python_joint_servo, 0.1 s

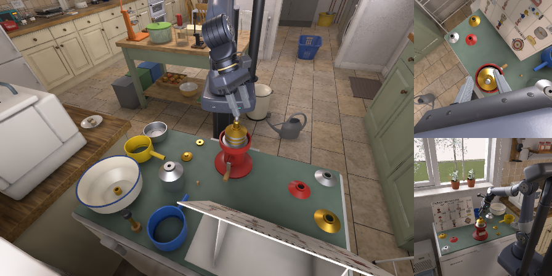R joints -1 15 96 25 55 114, 485 88 291, 25 35 -90, 82 -57 0, 47. Torso joints 580. Base. Camera 991 58 645, -71 -12 -69, -12 99 -5
arm.servo_j([-0.024, 0.269, 1.679, 0.435, 0.961, 1.995])
arm.gripper.move(0.047)
torso.move(0.580)
base.move(0.000, 0.000, 0.000)

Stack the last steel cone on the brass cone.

arm.servo_j([-0.116, 0.306, 1.677, 0.425, 0.896, 2.071])
